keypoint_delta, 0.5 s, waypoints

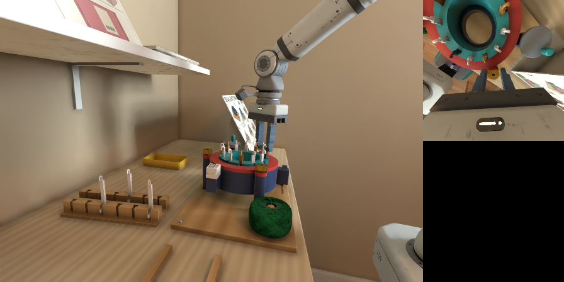R 157 151 632, 0 100 0, -47 0 88, 31. Base. Camera 1060, 1 22 98, 100 -3 0

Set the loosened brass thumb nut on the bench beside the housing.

R500500500489500530511500470
